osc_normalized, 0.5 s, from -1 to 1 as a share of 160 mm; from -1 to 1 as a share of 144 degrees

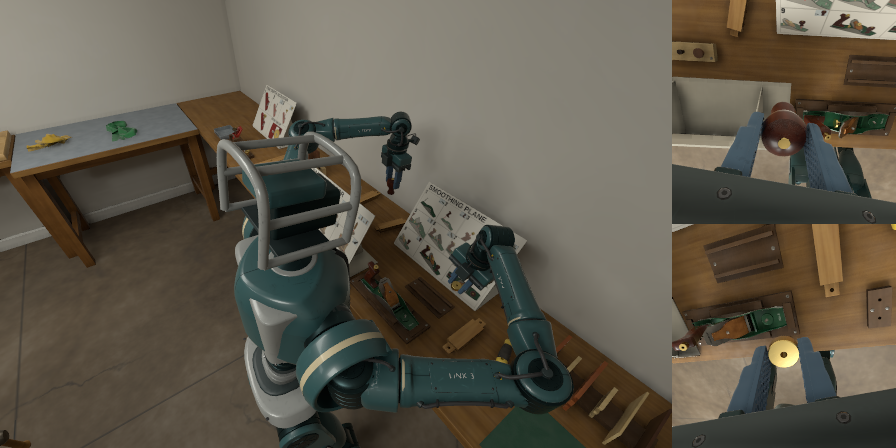R 460 -86 1122, -4 21 -98, 16 -96 -21, 27. L 497 316 1211, 0 0 -100, -2 -100 0, 38. Base. Camera -92 -459 1826, 33 69 -65, 90 -43 0

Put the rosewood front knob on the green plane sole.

[-0.259, 0.465, -0.537, 0.129, -0.015, 0.081, 0.65, 0.000, 0.000, 0.000, 0.000, 0.000, 0.000, 0.44, 0.000, 0.000, 0.000]
